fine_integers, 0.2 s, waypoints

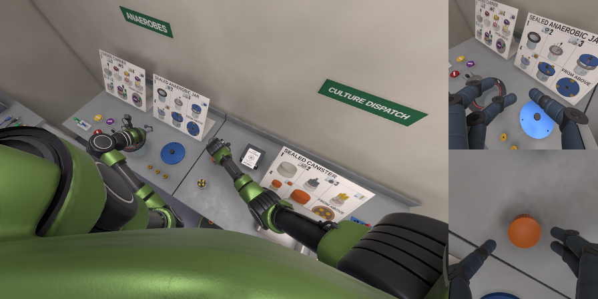R 493 138 888, 0 0 -100, -93 -37 0, 80, tips 0 -49 145, 12 48 147, -12 48 147. L 454 473 1148, 72 30 -62, 30 -95 -10, 33, tips 0 17 145, 12 -49 146, -12 -16 147. Base. Camera 95 14 1789, 44 8 -89, 18 -98 0
49296,13846,88795,25955,-17626,7,7970,0,-4903,14523,1151,4767,14684,-1151,4788,14690,45447,47301,114806,-26238,-3495,-12347,3283,0,1707,14540,1152,-4935,14647,-1151,-1637,14677,0,0,0

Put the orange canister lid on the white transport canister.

49135,13612,84795,25927,-17725,50,7960,0,-4913,14604,1151,4804,14684,-1151,4825,14689,45447,47275,114815,-26222,-3481,-12342,3226,0,1609,14620,1152,-4965,14664,-1152,-1580,14644,-43,5,0
